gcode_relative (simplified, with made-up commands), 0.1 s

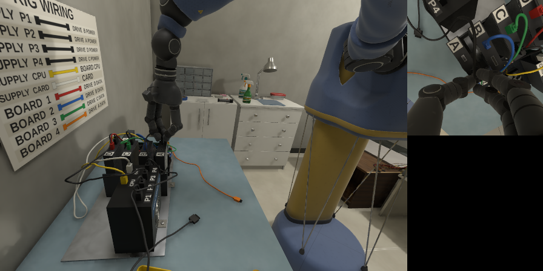R 238 -977 983, -4 -5 -100, -56 -83 6, 0, tips 0 -10 176, 15 11 179, -15 7 176. Base. Camera 787 -902 1231, -91 9 -41, 7 100 7

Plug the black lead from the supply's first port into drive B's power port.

G91 G1 X0.2 Y-0.1 Z1.4
